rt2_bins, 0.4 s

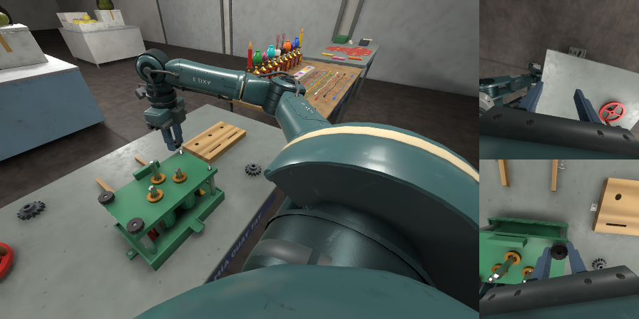R 491 -317 986, -1 1 -100, 31 -95 -1, 31. L 299 381 1077, 0 1 -100, 100 2 0, 60. Base. Head -54 41. Camera 78 -68 1308, 44 -61 -66, -81 -58 0

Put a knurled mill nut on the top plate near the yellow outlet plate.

0 124 125 123 127 129 128 255 128 128 128 128 128 128 115 128 128 128 128 128
